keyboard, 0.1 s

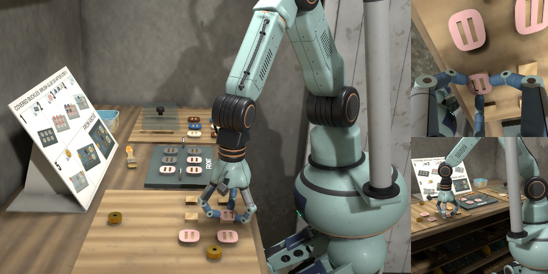R 68 520 855, 0 100 1, -72 -1 69, 40, tips 0 -30 133, 23 13 132, -24 14 132. Base. Camera 539, 1 36 93, 100 -3 0

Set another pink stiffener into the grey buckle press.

> r2 x15
